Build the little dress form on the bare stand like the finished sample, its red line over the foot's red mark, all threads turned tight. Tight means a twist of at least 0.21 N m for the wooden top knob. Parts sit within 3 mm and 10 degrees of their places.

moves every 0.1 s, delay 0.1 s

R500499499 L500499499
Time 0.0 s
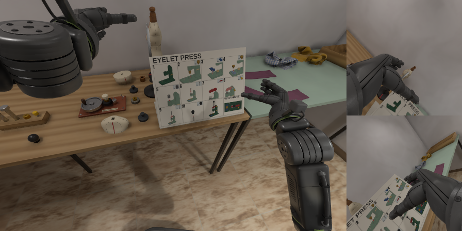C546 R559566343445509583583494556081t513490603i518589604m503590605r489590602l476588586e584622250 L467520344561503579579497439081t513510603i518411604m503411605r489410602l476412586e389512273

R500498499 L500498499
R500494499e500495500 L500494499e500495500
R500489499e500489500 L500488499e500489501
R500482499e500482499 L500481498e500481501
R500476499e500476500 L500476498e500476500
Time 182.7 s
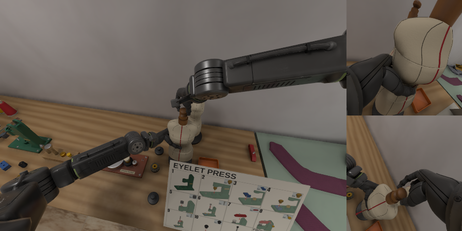C546 R506587341501600502466498594010t502522605i525551606m505538559r491535552l482534546e583521295 L505633340586547479476500403058t513494605i518420607m503427605r489425602l477424591e403605282

Rt512511497i494490496
Rt511512497i494489496
Rt510513496i495489496
Rt509513497
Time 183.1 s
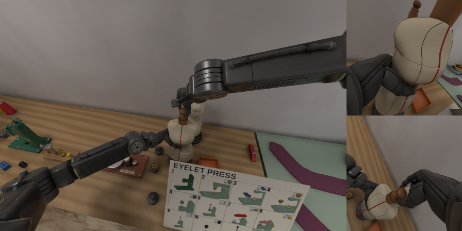C546 R506587341501600502466498594015t508519605i518555606m505538559r491535552l482534546e583521295 L505633340586547479476500403058t513494605i518420607m503427605r489425602l477424591e403605282

Rt504500500i497501500
Rt502497500i498503500
Rt501496500i499504500
Rt497498500i504502500
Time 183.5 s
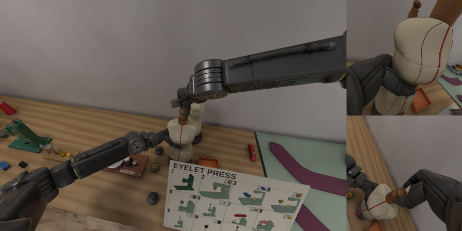C546 R506587341501600502466498594018t514517605i513558606m505538559r491535552l482534546e583521295 L505633340586547479476500403058t513494605i518420607m503427605r489425602l477424591e403605282

Rt489501500i510500500
Rt485505500i514496500
Rt486507500i512494500
Rt495508499i506492499
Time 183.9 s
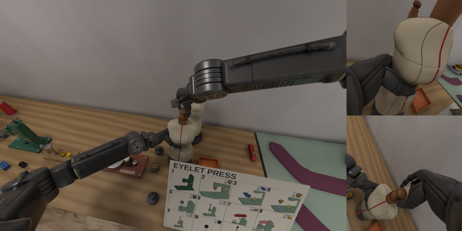C546 R506587341501600502466498594019t504517605i522558606m505538559r491535552l482534546e583521295 L505633340586547479476500403058t513494605i518420607m503427605r489425602l477424591e403605282

Rt503510499i498490498
Rt509512499i494487497
Rt511509500i494490498
Ri494491497
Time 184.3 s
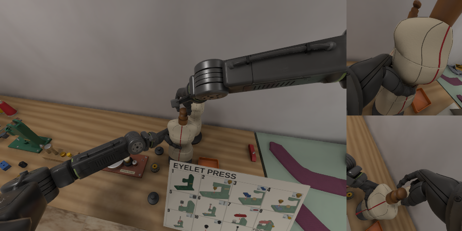C546 R506587341501600502466498594008t499524604i527550605m505538559r491535552l482534546e583521295 L505633340586547479476500403058t512494605i518420607m503427605r489425602l477424591e403605282

Rt510508499i493492497
Rt511509498i493492496
Rt512509498i493491496 Li501503501m501509500r499505500
Rt512510497i493491496
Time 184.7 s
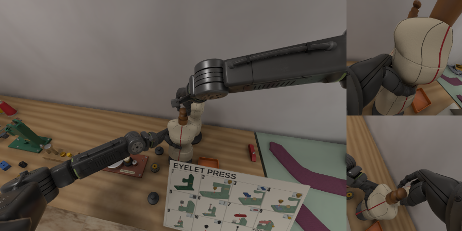C546 R506587341501600502466498594010t502522605i524552606m505538559r491535552l482534546e583521295 L505633340586547479476500403058t513494605i518420607m503427605r489425602l477424591e403605282

Rt512511497i493490496
Rt511512497i494489496
Rt510513497
Rt505501500i497500500
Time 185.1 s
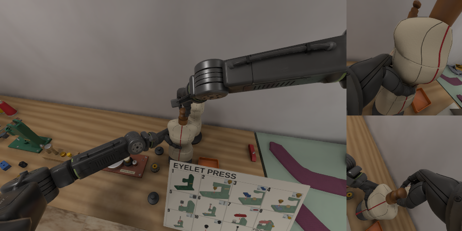C546 R506587341501600502466498594015t511519605i515556606m505538559r491535552l482534546e583521295 L505634340586547479476500403058t512493605i518420607m504426606r489424602l477424591e403605282

Rt503498500i498502500
Rt502496500i499504500
R500500499t499497499i502503499
Rt492499500i507501500
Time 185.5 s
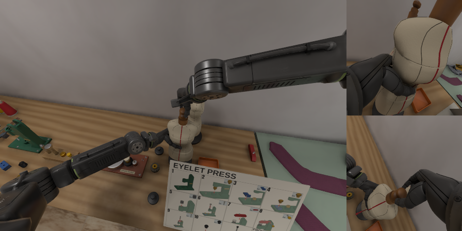C546 R506587341501600502466498594019t514517605i513558606m505538559r491535552l482534546e583521295 L505634340586547479476500403058t512493605i518419607m504426606r489424602l477424591e403605282

R501500499t486503500i513497500
Rt485506500i514494500
Rt491508500i508493500
Rt500510500i501491499
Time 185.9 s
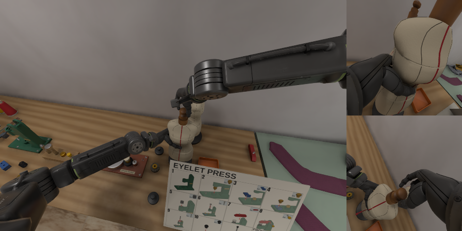C546 R506587341501600502466498594018t501517605i525557606m505538559r491535552l482534546e583522295 L505634340586547479476500403058t512493605i518419607m504426606r489424602l477424591e403605282

Rt507512499i494488498
Rt509512498i493488496
Rt511508499i494491497
Ri494491497
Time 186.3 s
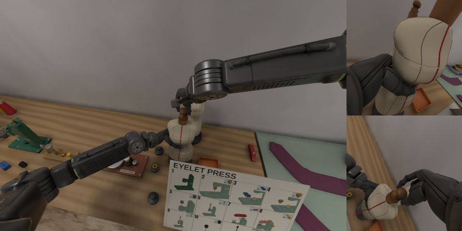C546 R506587341501600502466498594008t500524605i526550606m505538559r491535552l482534546e583522295 L505634340586547479476500403058t512493605i518419607m504426606r489424602l477424591e403605282

Rt511508499i493492497
Rt511509498
Rt512510498i493491496
Rt512511497i493490496
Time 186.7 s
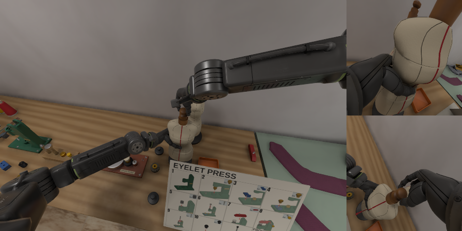C546 R506587341501600502466498594012t503521605i523553606m505538559r491535552l482534546e583522295 L505634340586547479476500403058t512493605i518419607m504426606r489424602l477424591e403605282

Rt512512497
Ri496488496 Lt502472496i500504501m499510499r500505501
Rt509513496i498488496
Rt504500499i497501499
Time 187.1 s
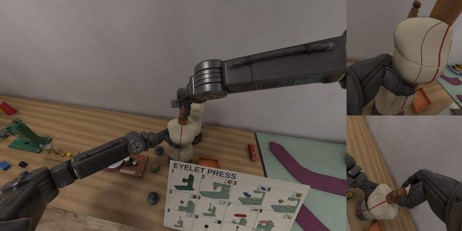C546 R506587341501600502466498594016t511519605i515556606m505538559r491535552l482534546e583522295 L505633340586547479476500403058t512493605i518419607m504426606r489424602l477424591e403605282

Rt502497500i498504500
Rt500497500i500504500 Lt502472495m500509499r500504500
Rt495498500i505502500
Rt488501500i511499500
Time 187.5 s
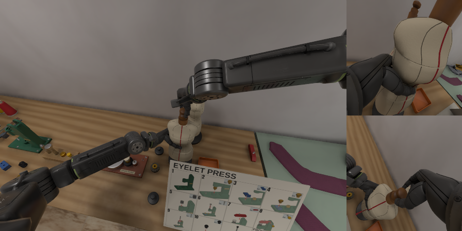C546 R506587341501600502466498594020t514516604i512559606m505538559r491535552l482534546e583522295 L505633340586547479476500403058t513493605i518419607m503426606r489424603l477424591e403605282

Rt485505500i515495500
Rt488507500i511493500
Rt496509500i504492499
Rt504511499i496489498
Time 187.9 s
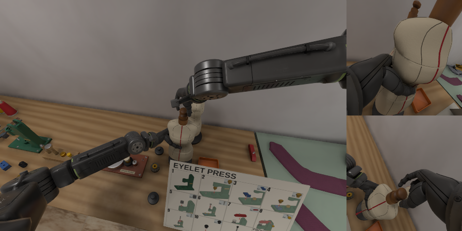C546 R506587341501600502466498594015t499519605i527556606m505538559r491535552l482534546e583522295 L505633340586547479476500403058t513493605i518419607m503426606r489424603l477424591e403605282

Rt509513499i493487497
Rt511509499i494490497
Ri494491497
Rt511508499
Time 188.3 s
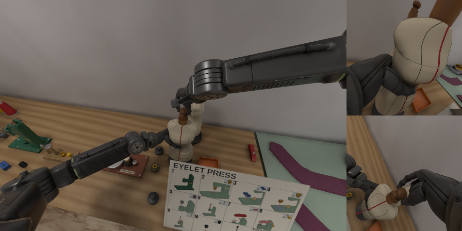C546 R506587341501600502466498594008t500524604i526550606m505538559r491535552l482534546e583522295 L505633340586547479476500403058t513493605i518419607m503426606r489424603l477424591e403605282

Rt511508498i493492496
Rt512509498i493491496
Rt512510497i492491496
Rt512511497i493490496
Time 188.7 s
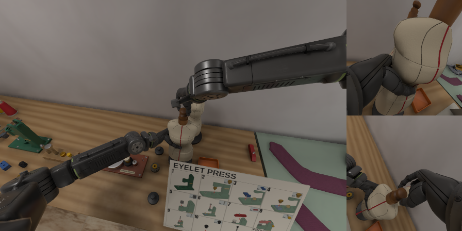C546 R506587341501600502466498594012t504521604i522553606m505538559r491535552l482534546e583522295 L505633340586547479476500403058t513493605i518419607m503426606r489424603l477424591e403605282

Rt511512497
Rt509513497i497488496
Rt504500500i497500500
Rt503497500i498503500
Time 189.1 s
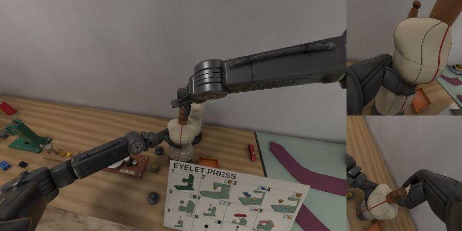C546 R506587341501600502466498594016t512519605i514556606m505538559r491535552l482534546e583522295 L505633340586547479476500403058t513493605i518419607m503426606r489424603l477424591e403605282

Rt502496500i499504500
Rt498497500i503503500
Rt491500500i509500500
Rt486504500i514496500
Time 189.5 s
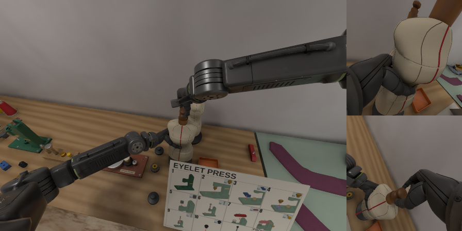C546 R506587341501600502466498594021t514515605i513560606m505538559r491535552l482534546e583522295 L505633340586547479476500403058t513493605i518419607m503426606r489424603l477424591e403605282

Rt485507500i513494500
Rt492508499i507493499
Rt501510499i499490498
Rt508512499i494488497
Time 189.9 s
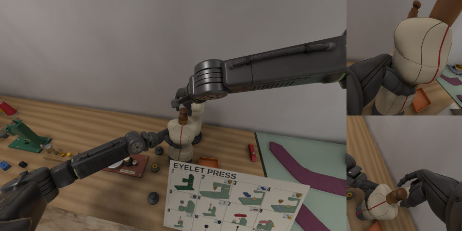C546 R506587341501600502466498594013t498520605i528554606m505538559r491535552l482534546e583522295 L505633340586547479476500403058t513493605i518419607m503426606r489424603l477424591e403605282

Rt509512499i493488497
Rt510508500i494491498
Rt511508499
Rt512508499i494492497
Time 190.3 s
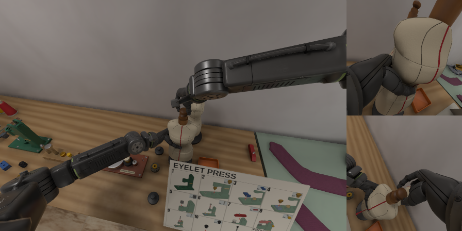C546 R506587341501600502466498594008t500524604i526550606m505538559r491535552l482534546e583522295 L505633340586547479476500403058t513493605i518419607m503426606r489424603l477424591e403605282

Rt512509498i493492496
Rt512509498i492491496
Rt512510497i493490496
Rt511512497i494489496
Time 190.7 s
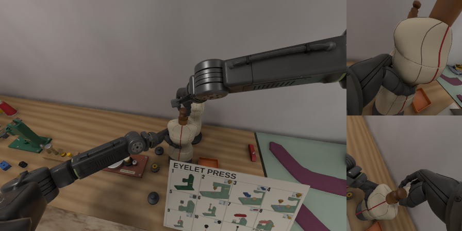C546 R506587341501600502466498594014t506520605i519554606m505538559r491535552l482534546e583522295 L505633340586547479476500403058t513493605i518419607m503426606r489424603l477424591e403605282

Rt510513497
hold
Rt503499500i498502500
Rt502496500i498504500
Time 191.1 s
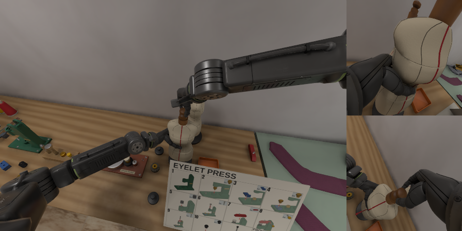C546 R506587341501600502466498594015t513519605i513556606m505538559r491535552l482534546e583522295 L505633340586547479476500403058t513493605i518419607m503426606r489424603l477424591e403605282

Rt500496500i501504500
Rt494498500i506502500
R501500499t488502500i513498500
Rt485506500i514494500
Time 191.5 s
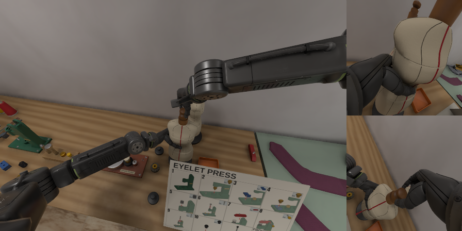C546 R506587341501600502466498594021t512515605i515560606m505538559r491535552l482534546e583522295 L505633340586547479476500403058t513493605i518419607m503426606r489424603l477424591e403605282

Rt490508499i510493499
Rt498509499i502491499
Rt505511499i495489498
Rt509512499i493488497
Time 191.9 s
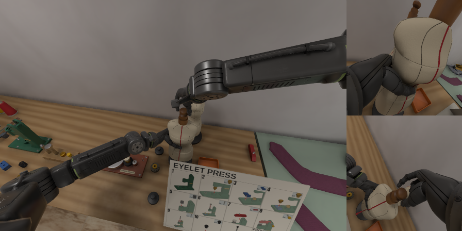C546 R506587341501600502466498594010t499522604i528552605m505538559r491535552l482534546e583522295 L505633340586547479476500403058t513493605i518419607m503426606r489424603l477424591e403605282

Rt510509500i494491497
Rt510508499i494491497
Rt511509499i494492497
Rt511509498i493492496
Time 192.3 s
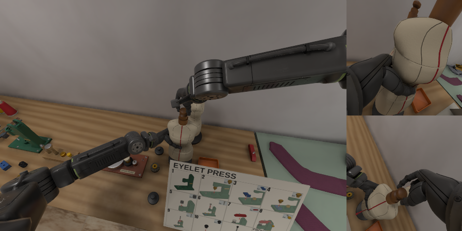C546 R506587341501600502466498594009t501523605i526550606m505538559r491535552l482534546e583522295 L505633340586547479476500403058t513493605i518419607m503426606r489424603l477424591e403605282

Rt512510498i493491496
Rt512510497i493491496
Rt512511497i494489496
Ri495489497
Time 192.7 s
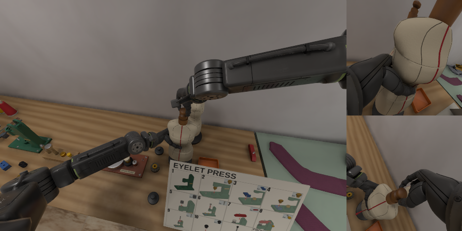C546 R506587341501600502466498594014t506520605i520554606m505538559r491535552l482534546e583522295 L505633340586547479476500403058t513493605i518419607m503426606r489424603l477424591e403605282

Rt509513497
Rt504500500i497500500
Rt502497500i498503500
Rt501496499i499504499
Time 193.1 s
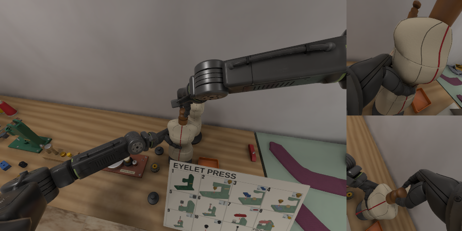C546 R506587341501600502466498594016t514518605i513556606m505538559r491535552l482534546e583522295 L505633340586547479476500403058t513493605i518419607m503426606r489424603l477424591e403605282

Rt496498499i504502499
Rt490500500i510500500
Rt485504500i514496500
Rt486507500i512494500
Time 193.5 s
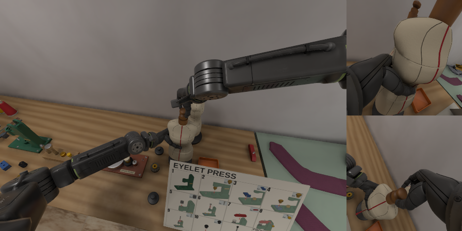C546 R506587341501600502466498594021t510515604i517559605m505538559r491535552l482534546e583522295 L505633340586547479476500403058t513493605i518419607m503426606r489424603l477424591e403605282

Rt494508500i505492499
Rt503511500i498490499
Rt509513499i494487497
Rt511509500i494490498
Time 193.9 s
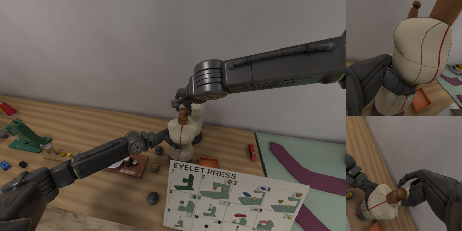C546 R506587341501600502466498594009t499523604i527551605m505538559r491535552l482534546e583522295 L505633340586547479476500403058t513493605i518419607m503426606r489424603l477424591e403605282

Rt510508499i494491497
Rt510508499i493491497
Rt511508498i493491496
Rt512509498i493491496
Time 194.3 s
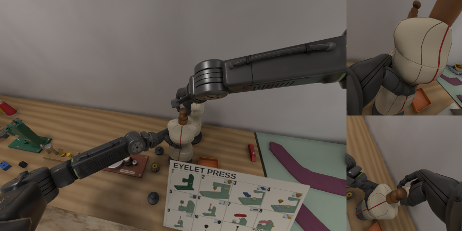C546 R506587341501600502466498594010t502522605i525551606m505538559r491535552l482534546e583522295 L505633340586547479476500403058t513493605i518419607m503426606r489424603l477424591e403605282

Rt512510498i493491496
Rt512511497i493490496
Rt511512497i494489496
Rt510513497i496488496
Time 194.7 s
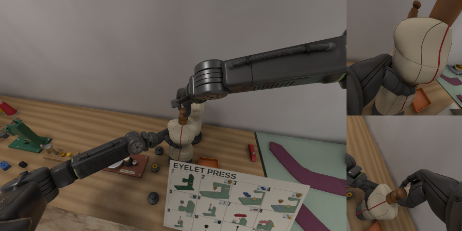C546 R506587341501600502466498594014t507519605i518555606m505538559r491535552l482534546e583522295 L505633340586547479476500403058t513493605i518419607m503426606r489424603l477424591e403605282

Rt505501500i497500500
Rt502498500i498502500
Rt501496500i499504500
Rt499497499i502503499
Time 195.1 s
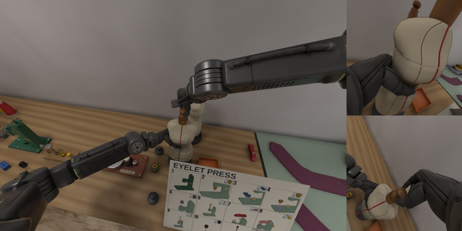C546 R506587341501600502466498594018t513518605i513557606m505538559r491535552l482534546e583522295 L505633340586547479476500403058t513493605i518419607m503426606r489424603l477424591e403605282

Rt493499499i508501499
Rt487503500i513497500
Rt485506500i514494500
Rt491508500i508493500
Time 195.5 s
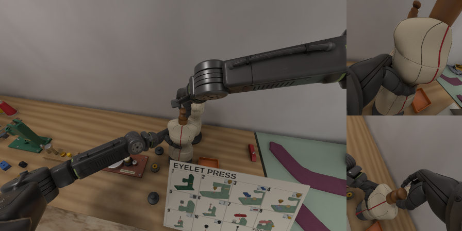C546 R506587341501600502466498594020t507516604i520559605m505538559r491535552l482534546e583522295 L505633340586547479476500403058t513493605i518419607m503426606r489424603l477424591e403605282

Rt499510500i500491499
Rt507512500i495488498
Rt509512499i493488497
Rt510508499i494491497
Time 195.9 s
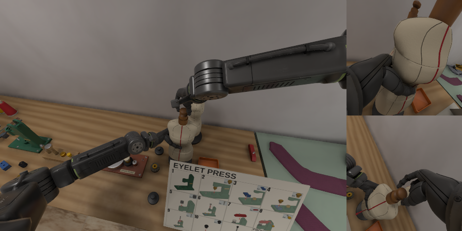C546 R506587341501600502466498594008t499524605i527550605m505538559r491535552l482534546e583522295 L505633340586547479476500403058t513493605i518419607m503426606r489424603l477424591e403605282

Rt511508499i494491497
Ri493491497
Rt511509498i493491496
Rt512510498i493491496
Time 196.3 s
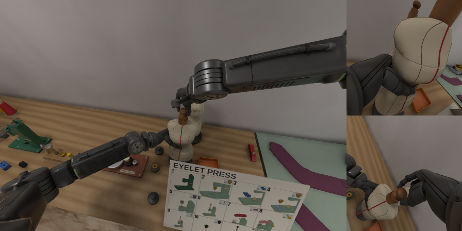C546 R506587341501600502466498594010t502522605i525551606m505538559r491535552l482534546e583522295 L505633340586547479476500403058t513493605i518419607m503426606r489424603l477424591e403605282

Rt512511497i493490496
Rt512512497
Ri495488496
Rt508513496
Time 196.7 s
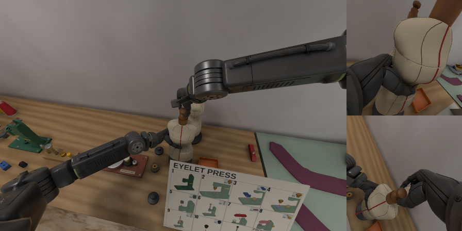C546 R506587341501600502466498594015t509519605i517555606m505538559r491535552l482534546e583522295 L505633340586547479476500403058t513493605i518419607m503426606r489424603l477424591e403605282

Rt503499499i497501499
Rt501496500i499504500
Ri501504500
Rt495498500i506502500
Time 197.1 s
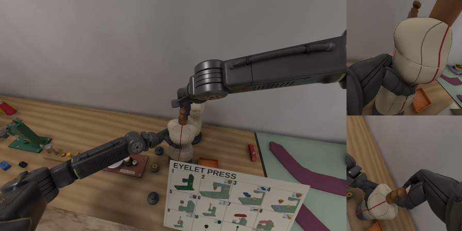C546 R506587341501600502466498594018t514517604i512558605m505538559r491535552l482534546e583522295 L505633340586547479476500403058t513493605i518419607m503426606r489424603l477424591e403605282

Rt488501500i511499500
Rt485505500i514495500
Rt488508500i510493500
Rt496509499i504492499
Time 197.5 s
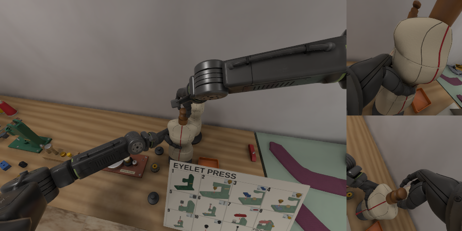C546 R506587341501600502466498594019t503516605i523558606m505538559r491535552l482534546e583522295 L505633340586547479476500403058t513493605i518419607m503426606r489424603l477424591e403605282

Rt504511499i497489498
Rt509512499i494488497
Rt511509500i494490498
hold
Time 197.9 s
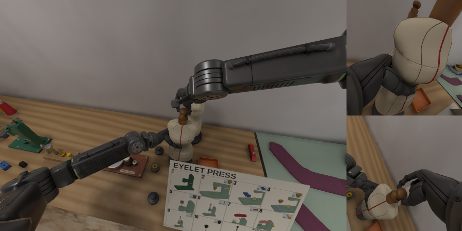C546 R506587341501600502466498594007t500524604i527550605m505538559r491535552l482534546e583522295 L505633340586547479476500403058t513493605i518419607m503426606r489424603l477424591e403605282

Rt510508499i493492497
Rt511508498
Rt512509498i492491496
Rt512510497
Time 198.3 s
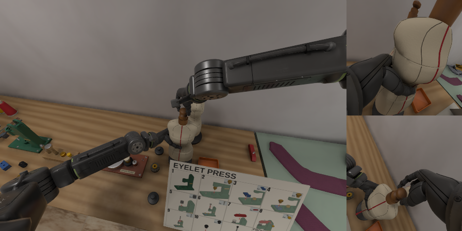C546 R506587341501600502466498594010t502522605i524552606m505538559r491535552l482534546e583522295 L505633340586547479476500403058t513493605i518419607m503426606r489424603l477424591e403605282

Rt512511497i493490496
Rt511512497i494489496
Rt510513497
Rt504500499i497500499
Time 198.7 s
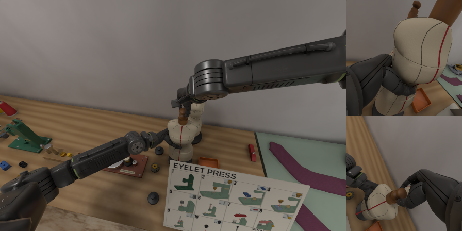C546 R506587341501600502466498594015t510519605i515555606m505538559r491535552l482534546e583522295 L505633340586547479476500403058t513493605i518419607m503426606r489424603l477424591e403605282

Rt502497499i499503499
Rt501496500i499504500
Rt498497500i503503500
Rt491500500i509500500
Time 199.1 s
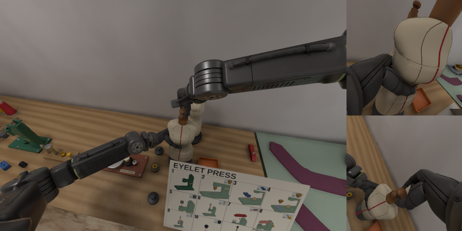C546 R506587341501600502466498594019t514516604i512559605m505538559r491535552l482534546e583522295 L505633340586547479476500403058t513493605i518419607m503426606r489424603l477424591e403605282

Rt486504500i514496500
Rt485507500i513494500
Rt492508500i507493500
Rt501510500i499490499
